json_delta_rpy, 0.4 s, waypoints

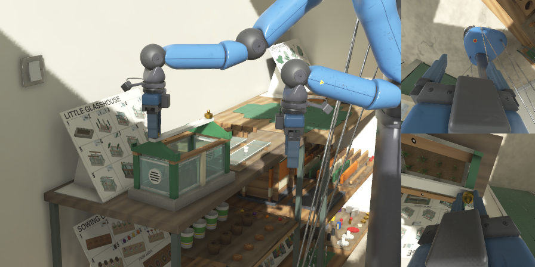R 602 75 223, 0 -1 -100, 10 99 -1, 25. L 212 251 216, 0 0 -100, 0 -100 0, 94. Base. Camera 338 1846 734, 7 -96 -28, -100 -7 1

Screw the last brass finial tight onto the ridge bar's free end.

{"right": {"position": {"x": 0.2, "y": 0.0, "z": -0.3}, "rotation": {"roll": 0.0, "pitch": 0.0, "yaw": -46.2}, "grip": 0.00}, "left": {"position": {"x": -0.1, "y": 0.0, "z": 0.0}}, "base": {"forward": 0.0, "left": -0.2, "turn_left": 0.0}}
